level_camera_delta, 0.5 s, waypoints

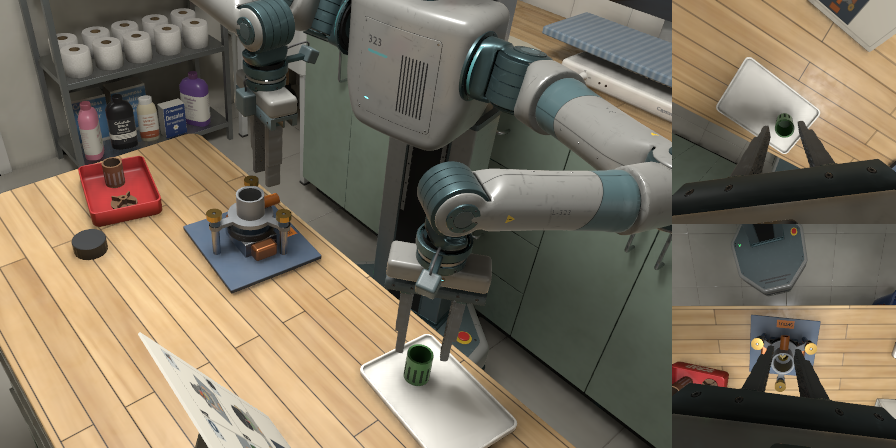R -86 626 937, 0 100 0, 51 0 -86, 38. L 162 701 623, 0 100 1, -98 0 20, 52. Camera 777, 3 62 79, 100 -5 0

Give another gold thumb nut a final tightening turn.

R468514548501411500500 L500500500500500500500
